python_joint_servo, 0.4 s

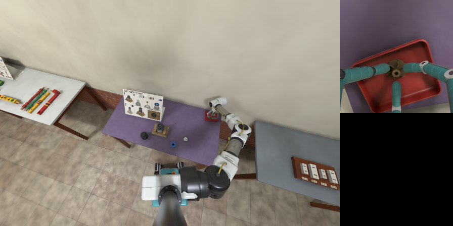R joints 66 47 -92 61 84 -66 -15, 620 -477 37, 0 0 -100, 86 50 0, 26, tips 0 -20 200, 17 10 200, -17 10 199. Torso joints 489. Base. Camera 44 -13 1216, 48 -1 -88, -3 -100 -1
arm.servo_j([1.155, 0.823, -1.597, 1.065, 1.471, -1.145, -0.260])
arm.gripper.move(0.026)
arm.move_thumb(0.000, -0.020, 0.200)
arm.move_index(0.017, 0.010, 0.200)
arm.move_middle(-0.017, 0.010, 0.199)
torso.move(0.489)
base.move(0.000, 0.000, 0.000)

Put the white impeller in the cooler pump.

arm.servo_j([1.199, 0.984, -1.655, 1.522, 1.367, -1.175, -0.192])
